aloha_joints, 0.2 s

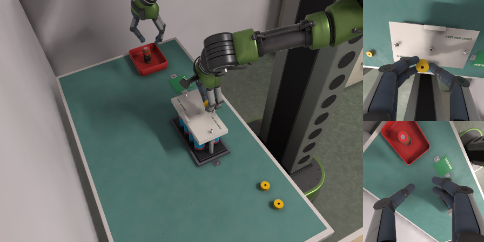R joints 7 -22 104 -22 -47 -145, 367 -287 901, 0 0 -100, -85 53 0, 34, tips 0 -26 145, 12 25 147, -12 25 147. L joints -25 -15 93 38 -65 103, 319 47 863, -1 4 -100, 1 -100 -4, 17, tips 0 18 144, 12 -17 146, -12 -16 146. Torso joints 829. Base. Camera 635 618 1557, -24 -60 -76, -90 43 -6
[-0.438, -0.266, 1.622, 0.658, -1.136, 1.799, 0.13, 0.000, 0.018, 0.144, 0.012, -0.017, 0.146, -0.012, -0.016, 0.146, 0.121, -0.382, 1.814, -0.387, -0.820, -2.526, 0.27, 0.000, -0.026, 0.145, 0.012, 0.025, 0.147, -0.012, 0.025, 0.147, 0.829, 0.000, 0.000, 0.000]

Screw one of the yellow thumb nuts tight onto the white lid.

[-0.690, -0.195, 1.557, 0.358, -0.744, 2.567, 0.02, 0.000, 0.008, 0.141, 0.012, -0.008, 0.144, -0.012, -0.009, 0.143, 0.122, -0.382, 1.813, -0.386, -0.820, -2.526, 0.27, 0.000, -0.026, 0.146, 0.012, 0.025, 0.147, -0.012, 0.025, 0.147, 0.829, 0.000, 0.000, 0.000]
